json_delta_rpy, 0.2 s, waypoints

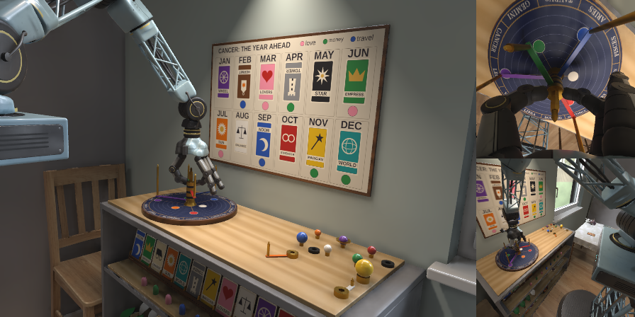R 740 94 986, 2 1 -100, 35 -94 0, 22, tips 0 -25 157, 30 106 171, 0 21 159, -30 97 176. Camera -181 -782 1301, 80 58 -16, 59 -80 5

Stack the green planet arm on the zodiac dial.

{"arm": {"position": {"x": 1.7, "y": -1.3, "z": -0.8}, "rotation": {"roll": 0.0, "pitch": 0.1, "yaw": 0.0}, "grip": 0.05, "thumb": {"thumb_x": 0.0, "thumb_y": 2.0, "thumb_z": -1.0}, "index": {"index_x": 0.0, "index_y": 1.0, "index_z": -1.0}, "middle": {"middle_x": 0.0, "middle_y": -4.5, "middle_z": -2.0}, "ring": {"ring_x": 0.0, "ring_y": 0.4, "ring_z": -0.1}}}
